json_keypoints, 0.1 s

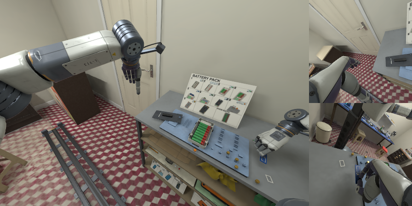R 278 -608 50, 0 5 -100, -14 99 5, 0, tips 17 35 106, 19 53 107, 6 44 68, -9 41 59, -21 41 54. L 589 -40 341, 0 0 -100, -100 0 0, 96, tips 15 12 123, 21 -106 124, 4 -106 125, -13 -107 122, -28 -104 102. Base. Camera 135 -20 561, 79 -18 -58, -23 -97 0
{"right": {"points": [278.3, -613.9, 169.9, 279.2, -617.8, 49.5, 276.4, -598.0, 50.5], "thumb": [17.3, 35.2, 106.0], "index": [18.9, 53.5, 107.4], "middle": [6.3, 43.7, 67.5], "ring": [-9.5, 41.0, 59.5], "little": [-21.3, 40.6, 53.9]}, "left": {"points": [588.8, -39.7, 461.2, 530.8, -39.7, 341.2, 646.8, -39.7, 341.2], "thumb": [15.0, 12.0, 123.1], "index": [21.1, -105.7, 124.2], "middle": [4.0, -106.2, 125.3], "ring": [-12.6, -106.9, 121.5], "little": [-28.2, -104.4, 102.2]}, "base": [0.0, 0.0, 0.000]}

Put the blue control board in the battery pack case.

{"right": {"points": [303.0, -602.4, 181.9, 304.0, -607.9, 61.6, 304.0, -587.6, 62.4], "thumb": [17.5, 36.7, 105.5], "index": [19.0, 51.4, 106.3], "middle": [6.3, 44.5, 67.2], "ring": [-9.6, 41.2, 59.5], "little": [-20.8, 40.9, 53.5]}, "left": {"points": [588.9, -39.6, 461.2, 530.9, -39.6, 341.2, 646.9, -39.6, 341.2]}}
